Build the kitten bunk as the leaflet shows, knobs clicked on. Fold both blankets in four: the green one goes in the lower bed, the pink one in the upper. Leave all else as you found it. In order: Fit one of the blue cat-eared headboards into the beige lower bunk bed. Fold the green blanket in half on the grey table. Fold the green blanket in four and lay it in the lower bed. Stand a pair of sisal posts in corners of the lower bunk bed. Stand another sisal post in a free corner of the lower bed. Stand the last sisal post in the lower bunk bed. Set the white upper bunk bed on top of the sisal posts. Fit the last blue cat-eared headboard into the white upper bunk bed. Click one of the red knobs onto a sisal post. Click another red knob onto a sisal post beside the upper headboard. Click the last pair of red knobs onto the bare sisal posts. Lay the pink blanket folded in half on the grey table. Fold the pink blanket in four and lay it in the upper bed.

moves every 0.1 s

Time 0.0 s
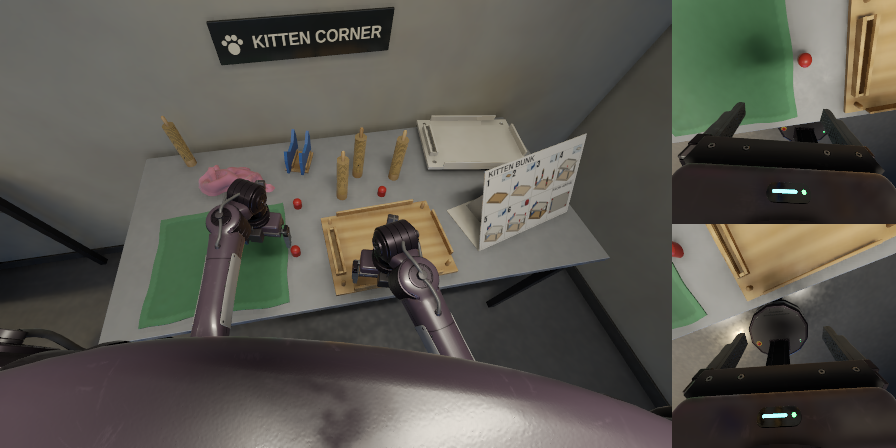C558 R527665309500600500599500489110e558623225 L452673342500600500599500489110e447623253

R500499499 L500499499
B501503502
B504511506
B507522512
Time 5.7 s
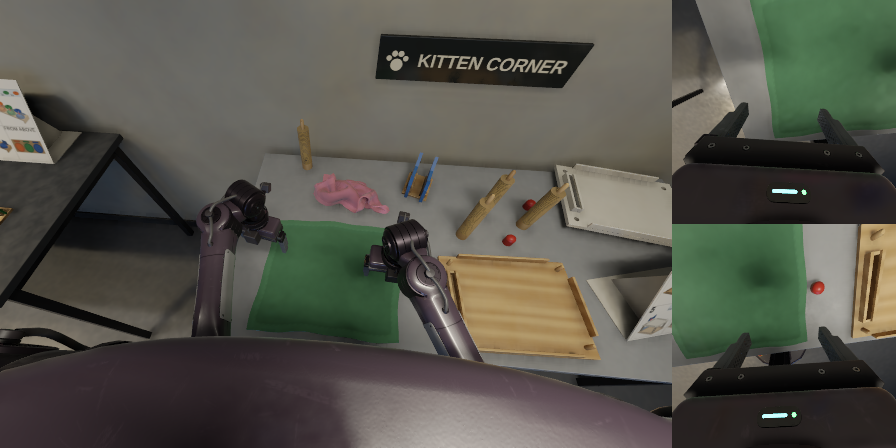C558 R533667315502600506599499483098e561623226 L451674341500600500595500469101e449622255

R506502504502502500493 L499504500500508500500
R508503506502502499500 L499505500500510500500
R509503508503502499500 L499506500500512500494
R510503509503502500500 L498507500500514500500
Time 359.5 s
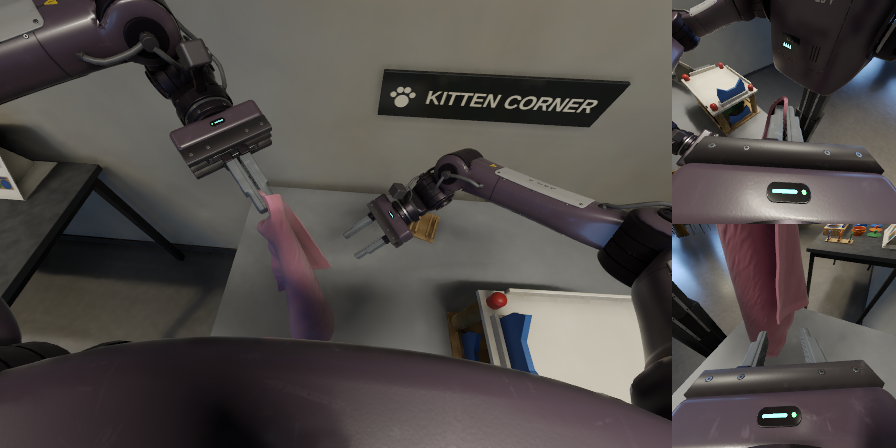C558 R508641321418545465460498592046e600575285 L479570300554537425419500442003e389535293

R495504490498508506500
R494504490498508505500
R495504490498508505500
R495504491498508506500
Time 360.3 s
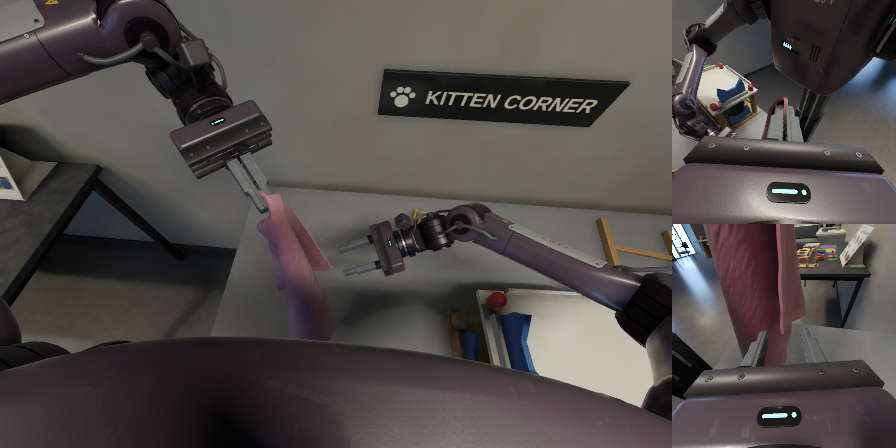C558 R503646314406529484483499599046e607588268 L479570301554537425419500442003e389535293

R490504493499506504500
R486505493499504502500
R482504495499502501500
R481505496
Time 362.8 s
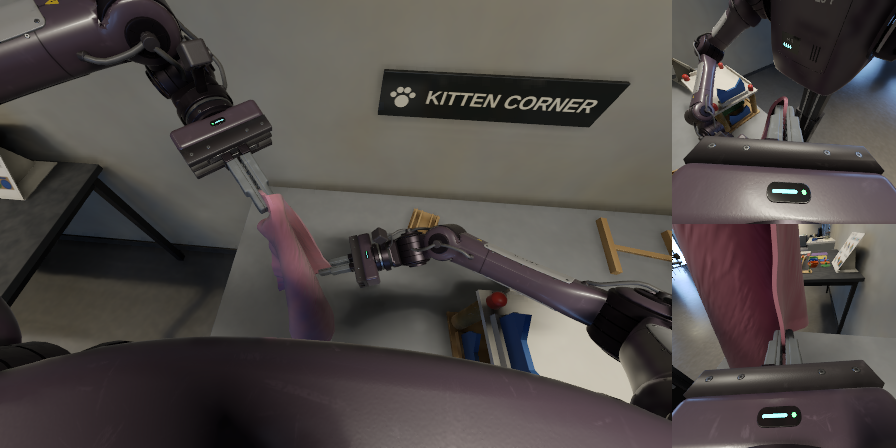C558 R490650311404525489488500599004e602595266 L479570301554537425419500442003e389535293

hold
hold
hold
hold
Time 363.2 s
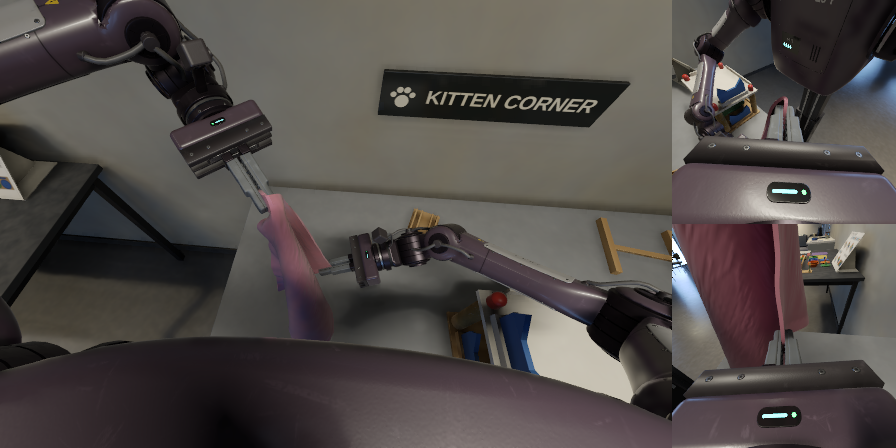C558 R490650311404526489488500599003e602595266 L479570301554537425419500442003e389535293

hold
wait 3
R501497499500500499500 L501500498500499500500
R502495499 L501501499501498501500e499498498
R504491499500501498500 L500502500501497501500e497497496
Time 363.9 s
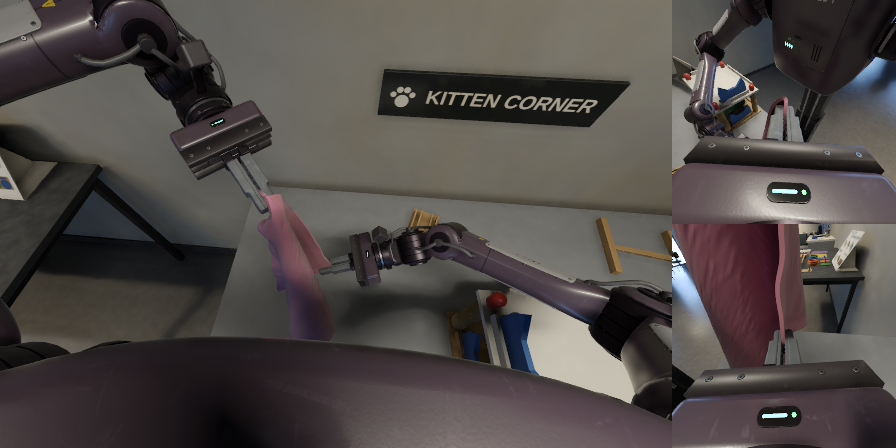C558 R491649311404526489488500599003e603595266 L479571301555538426420500441003e388535292

R506487498500502497500 L499503501501496502500e496499496
R508483498501502496500 L499504502502495503500
R510480499501501495500 L498505503503493503500
R511477500500501494500 L498506503503492503500
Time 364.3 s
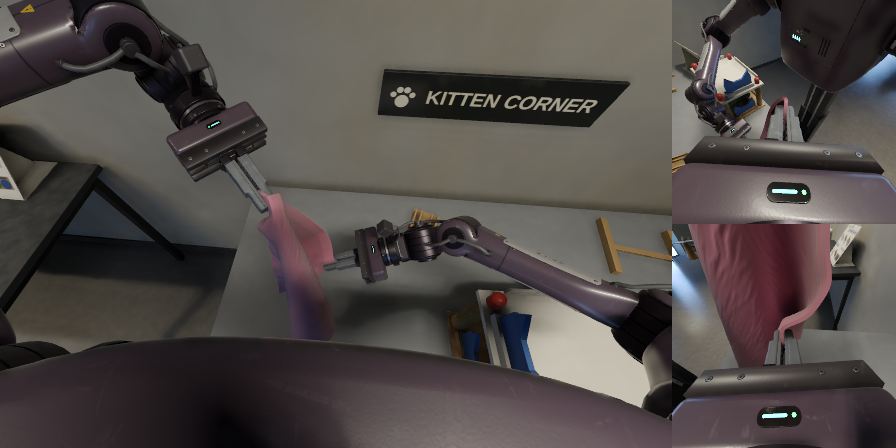C558 R494642312406533491491500600003e608591264 L478573303559542432425499434003e385537289

R511476500500502494500 L497507504503492503500
R512475500501502494500 L497507504504492503500
R512476499501502494500 L497507504503491504500
R513476499500502494500 L498507504503491504500
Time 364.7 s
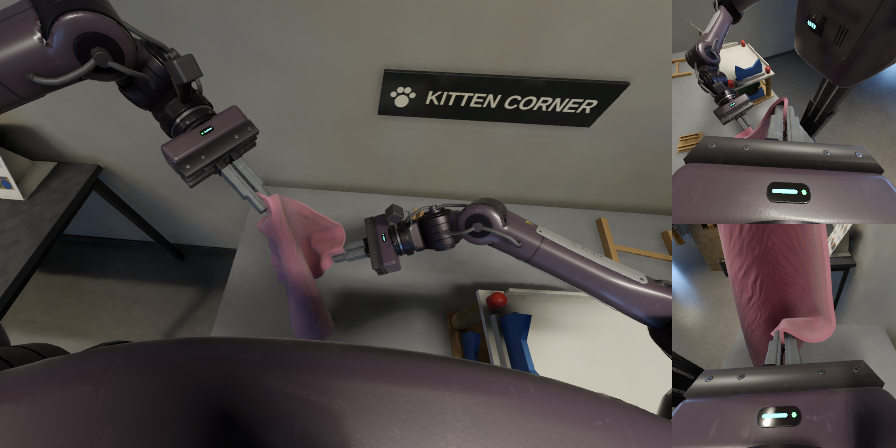C558 R499631312409542494494500600003e614584262 L476576305565549442434499425003e381540283

R515477498500502494500 L498507505503491504500
R517479498499502494500 L497508504503492504500
R518481498499502494500 L497508504502492504500
R519481498499502494500e510481497 L497508504502491505500
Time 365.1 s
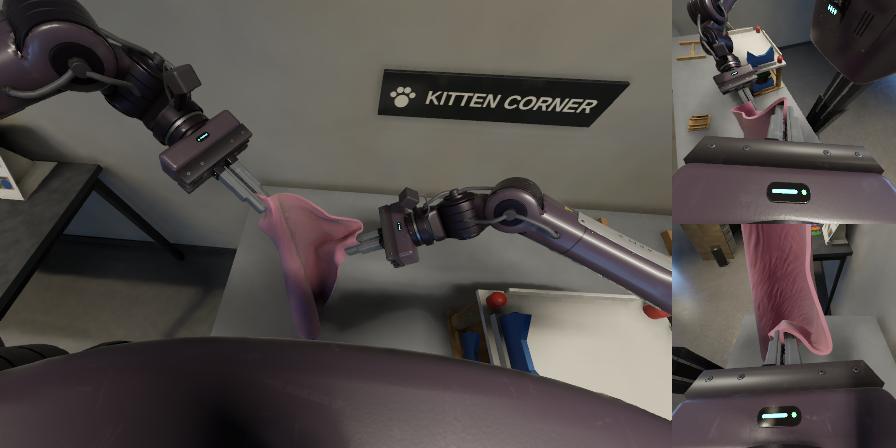C558 R506622312414550497497501600003e619577259 L475580308569555452444498417003e378541279

R520482498499502494500 L497509504502491505500
R522484497498502494500 L497509504501492505500
R523485496498502494500 L497510504500492505500
R524486496498502494500 L497511503500492505500
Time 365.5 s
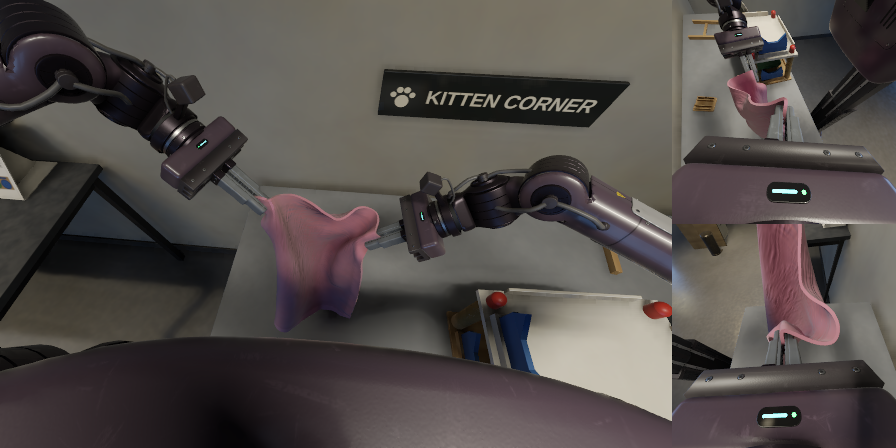C558 R516614311419558498501504600003e623569256 L474585310570561462455495411003e376543275

R525487496497502494500 L496511503500492505500
R526487496497502495500 L496511503500492506500
R526487496497502495500 L496511503499492506500
R525487496497501494500 L497511503499492506500
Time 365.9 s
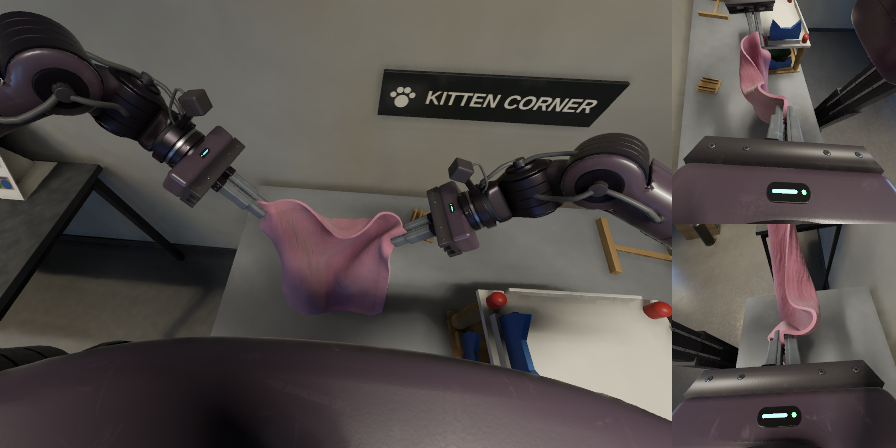C558 R527609309424565498505508600003e626563251 L472590312568567470467491406003e374544273

R525487496498501494500 L497511502499492506500
R524488496497502494500 L496511502500492505500
R523488496497502494500 L496511503500492505500
R521489496498502495500 L496510502499493505500
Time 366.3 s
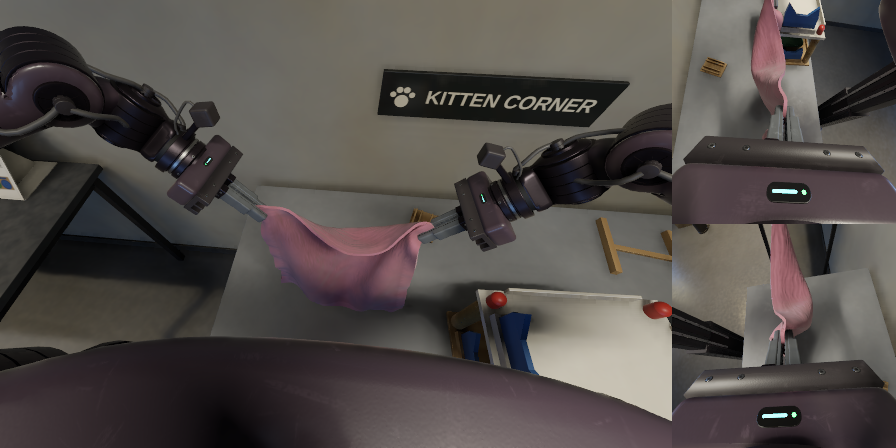C558 R538603308430571497508512599003e628558247 L470595314566572478479488403003e374545271

R519490496498502496500 L497508502499494504500
R516491497498501496500 L498506501500495503500
R513493498 L498505501500496503500
R508496498499500498500 L498504501500497502500
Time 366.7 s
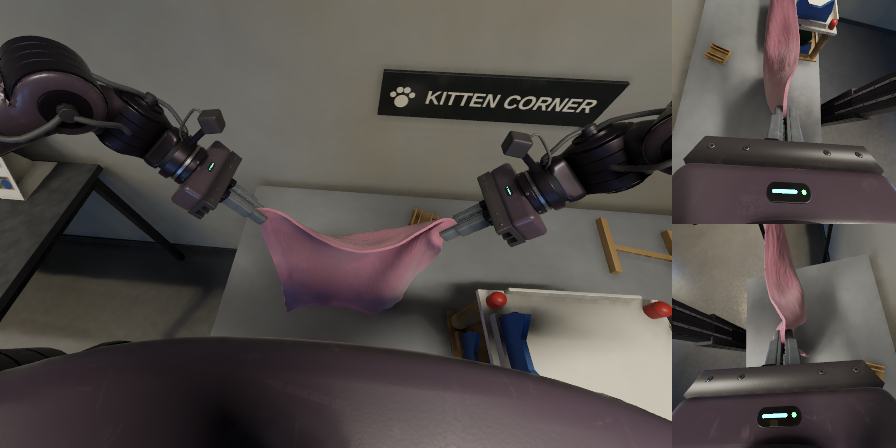C558 R545600307434575496510514599003e629555245 L469599315563575482488487402003e373545271

R505497498 L499502500500498501500
R501498498500501499500
R500499498
hold
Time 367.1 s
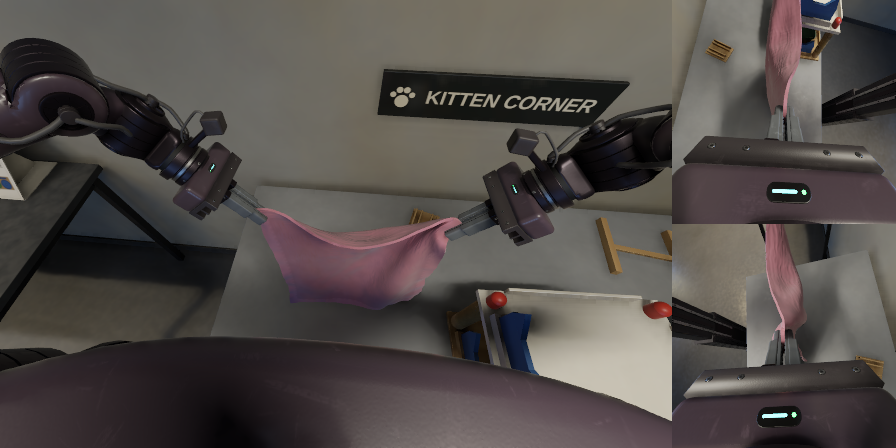C558 R546599307435576497511514598003e629555245 L469599315563576483489486402003e373545271

hold
hold
hold
R499500499 L499500500
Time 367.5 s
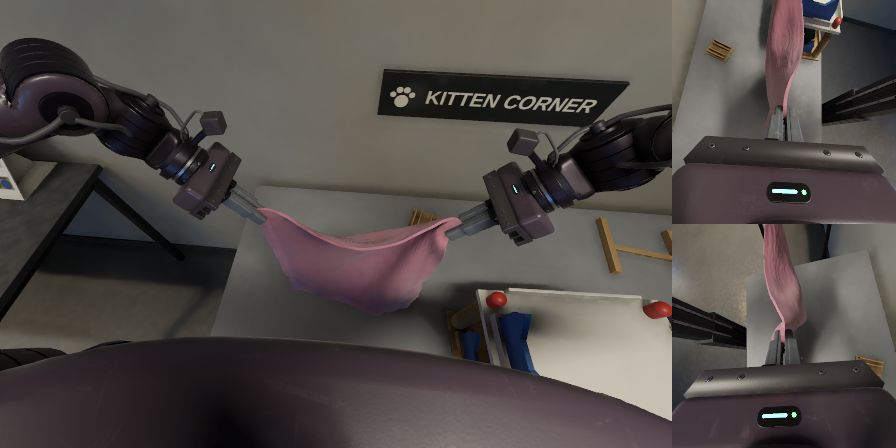C558 R546599307435576497511514598003e629555245 L469599315563576483489486402003e373545271

hold
L499499499
R500499499
hold
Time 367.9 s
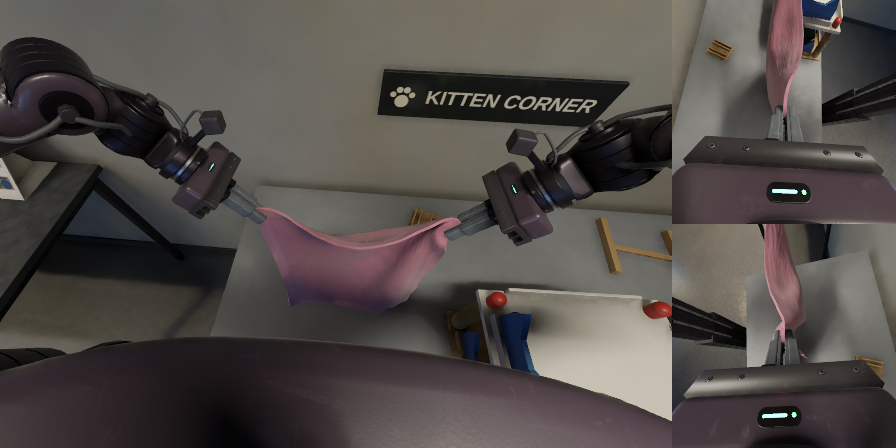C558 R546599307435576497511514598003e629555245 L469599316563576483489486402003e373545271

hold
hold
hold
hold
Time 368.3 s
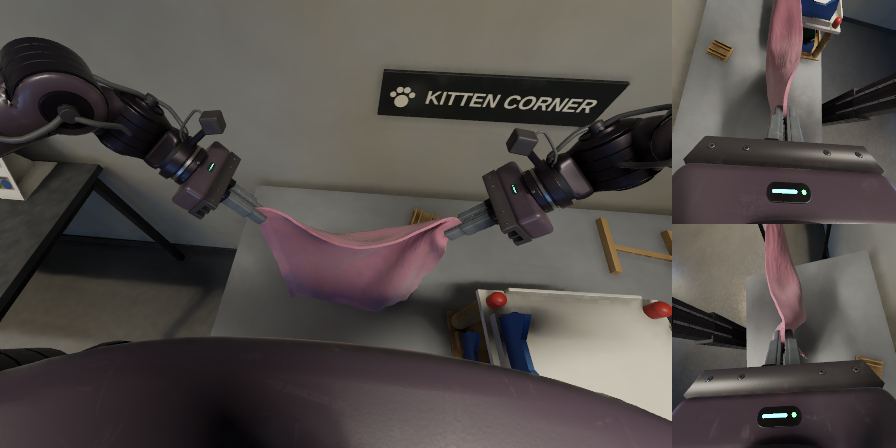C558 R546599307435576497511514598003e629555245 L469599316563576483489486402003e373545271

hold
hold
hold
hold
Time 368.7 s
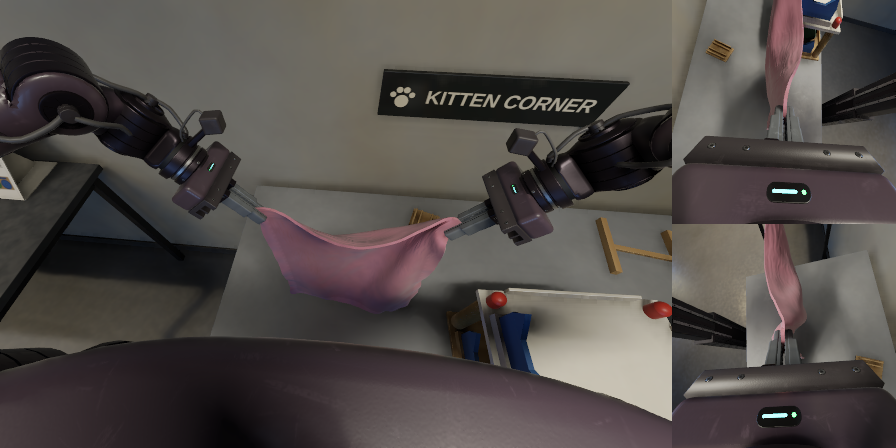C558 R546599307435576497511514598003e629555245 L469599316563576483489486402003e373545271

hold
hold
hold
hold
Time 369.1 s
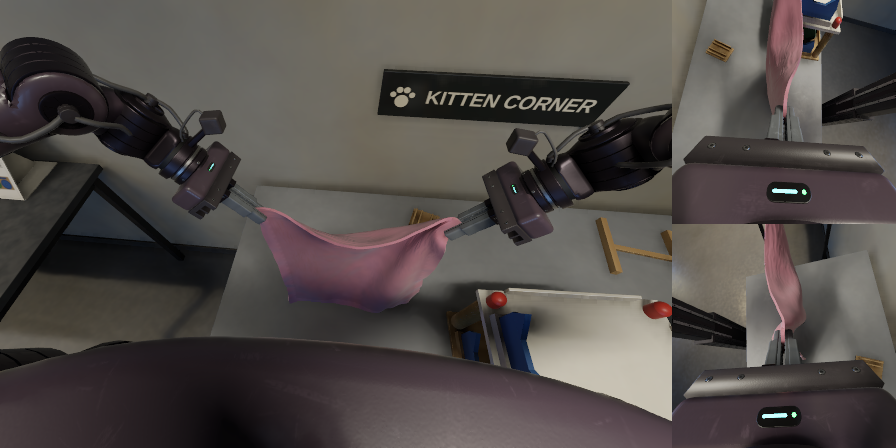C558 R546599307435576497511514598003e629555245 L469599316563576483489486402003e373545271

hold
hold
hold
hold
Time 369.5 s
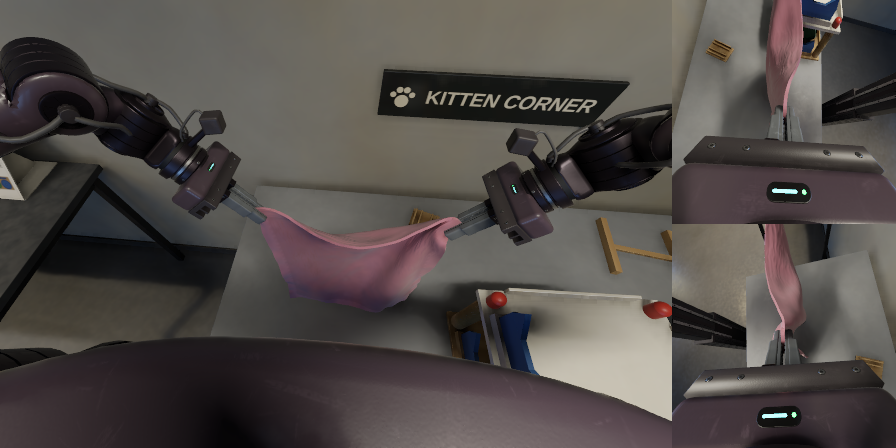C558 R546599307435576497511514598003e629555245 L469599316563576483489486402003e373545271

hold
hold
hold
hold
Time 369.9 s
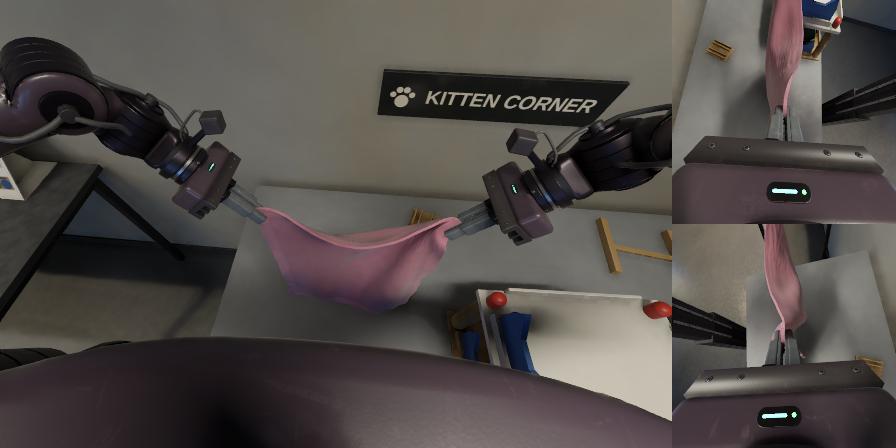C558 R546599307435576497511514598003e629555245 L469599316563576483489486402003e373545271

hold
hold
hold
hold
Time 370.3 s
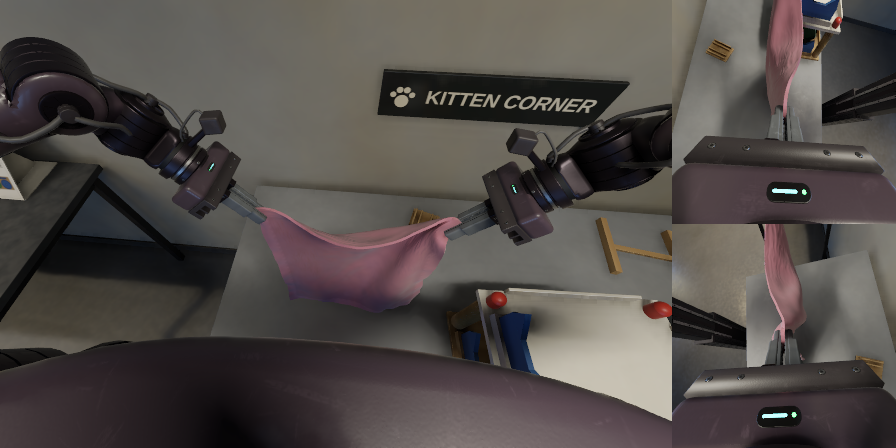C558 R546599307435576497511514598003e629555245 L469599316563576483489486402003e373545271

hold
hold
hold
hold
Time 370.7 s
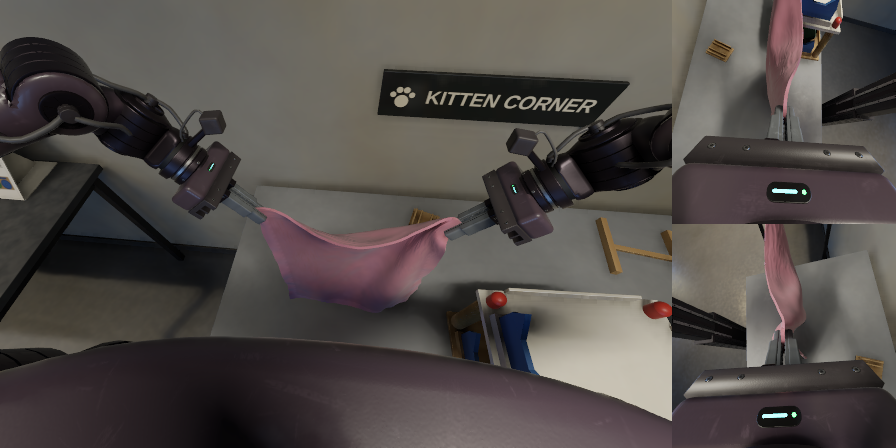C558 R546599307435576497511514598003e629555245 L469599316563576483489486402003e373545271

hold
hold
hold
hold
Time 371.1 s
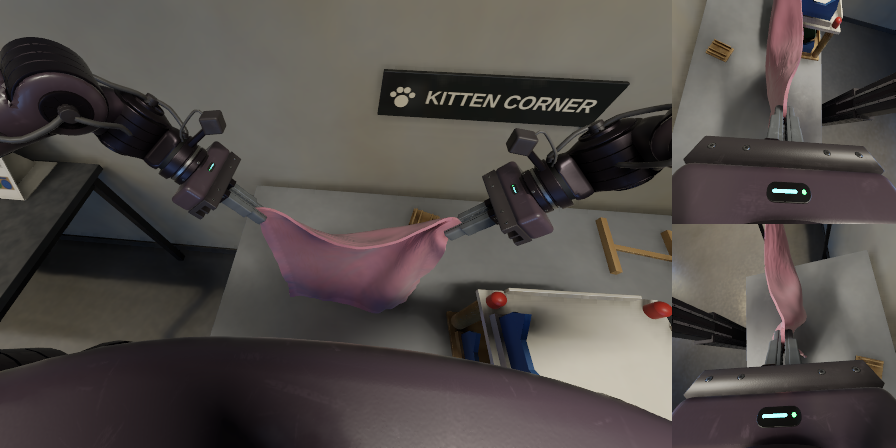C558 R546599307435576497511514598003e629555245 L469599316563576483489486402003e373545271

hold
hold
hold
hold
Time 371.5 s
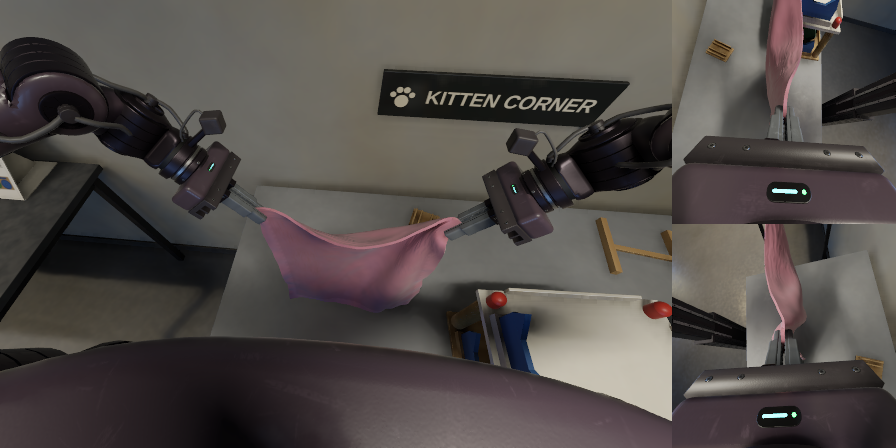C558 R546599307435576497511514598003e629555245 L469599316563576483489486402003e373545271

hold
hold
B496503500
B487510500
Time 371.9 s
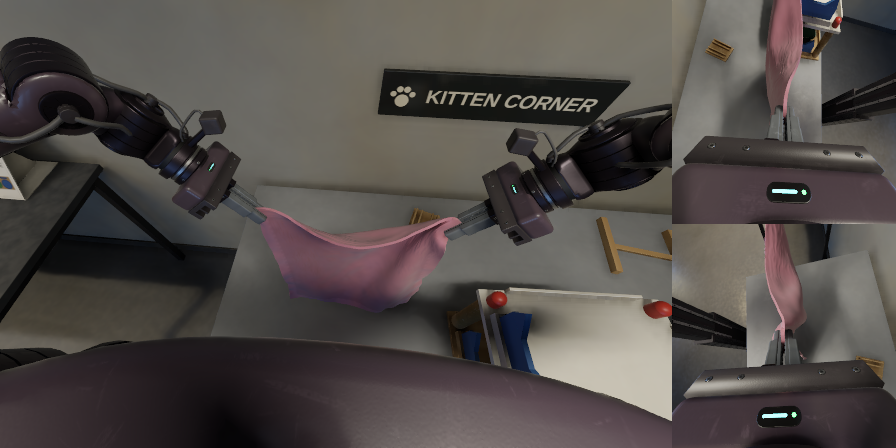C558 R546599307435576496511514598003e628555245 L468599315563576482489486402003e373545271

B476519500
B466527500
B459532500
B454536501
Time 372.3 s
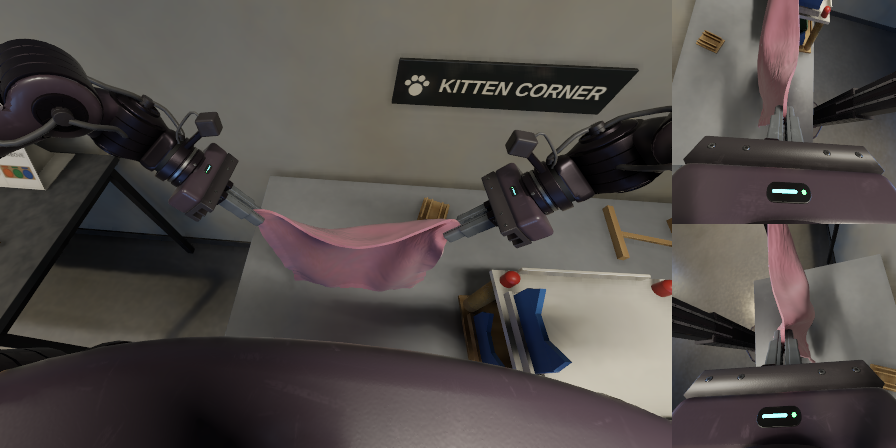C558 R545599306435576497511514598003e631555246 L468599315563576483489487401003e375545271

B453538501
B454537500
L502501503 B457533499
B463529500
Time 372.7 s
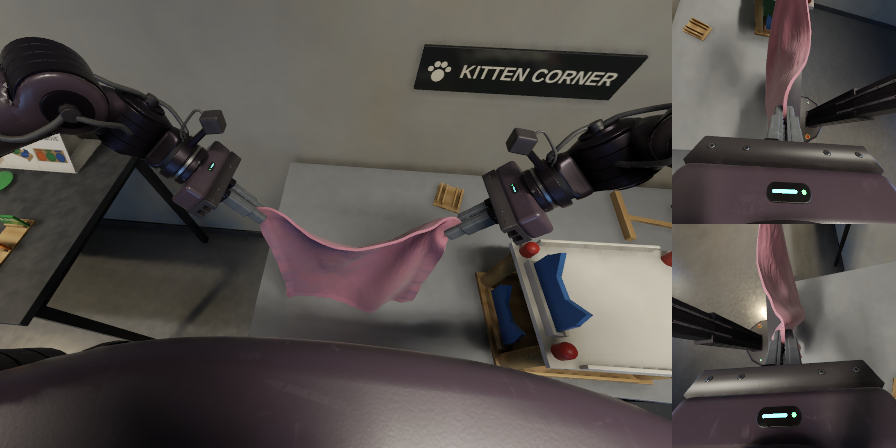C558 R546599308435576497511514598003e632555248 L469599316563576483489487401003e376545274

B471523500
B480516500
B490507500
L504500501499500501500
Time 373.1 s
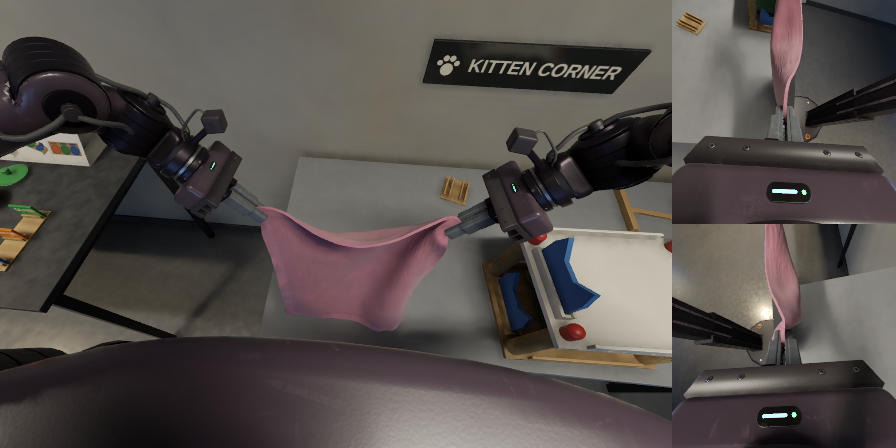C558 R547599308436576497511513598003e631555247 L469599317563576483489487401003e376545274

R504501502
hold
hold
hold
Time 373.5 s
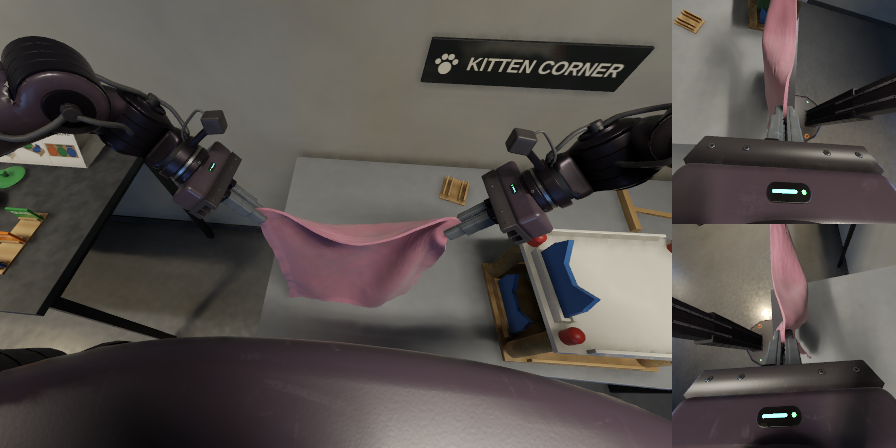C558 R546599307435576496511514598003e628555244 L468599315562576482489485402003e373545271

L496498495
hold
hold
hold
